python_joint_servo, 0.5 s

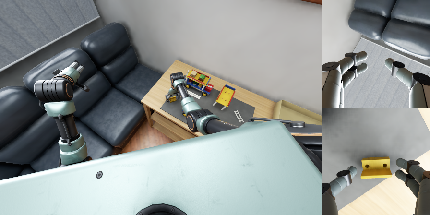R joints 28 -3 57 -3 -85 -96, 560 -207 811, 0 0 -100, -14 99 0, 69, tips 0 -43 145, 12 43 147, -12 43 146. L joints 10 14 130 -1 -76 -44, 592 313 1183, 89 17 -43, -37 82 -44, 31, tips 0 24 145, 12 -24 147, -12 -23 146. Torso joints 821. Base. Camera 116 -13 1563, 45 -10 -89, -21 -98 0
right.servo_j([0.487, -0.059, 1.000, -0.051, -1.488, -1.677])
right.gripper.move(0.069)
right.move_thumb(0.000, -0.043, 0.145)
right.move_index(0.012, 0.043, 0.147)
right.move_middle(-0.012, 0.043, 0.146)
left.servo_j([0.170, 0.250, 2.262, -0.022, -1.328, -0.771])
left.gripper.move(0.031)
left.move_thumb(0.000, 0.024, 0.145)
left.move_index(0.012, -0.024, 0.147)
left.move_middle(-0.012, -0.023, 0.146)
torso.move(0.821)
base.move(0.000, 0.000, 0.000)

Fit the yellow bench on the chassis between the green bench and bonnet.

right.servo_j([0.508, -0.057, 0.893, -0.050, -1.399, -1.673])
right.gripper.move(0.059)
right.move_thumb(0.000, -0.038, 0.145)
right.move_index(0.012, 0.038, 0.147)
right.move_middle(-0.012, 0.038, 0.146)
left.gripper.move(0.030)
left.move_thumb(0.000, 0.024, 0.146)
left.move_index(0.012, -0.024, 0.148)
